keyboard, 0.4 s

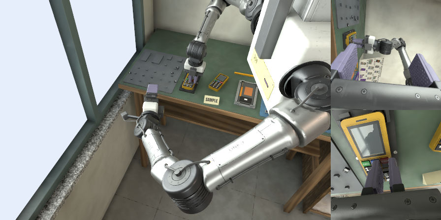R 152 885 1015, 0 100 0, 94 0 -33, 14. L -39 742 741, 9 0 100, 0 -100 0, 94. Base. Camera 1787, 1 74 67, 100 -1 0

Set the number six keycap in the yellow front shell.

R> f4 x4
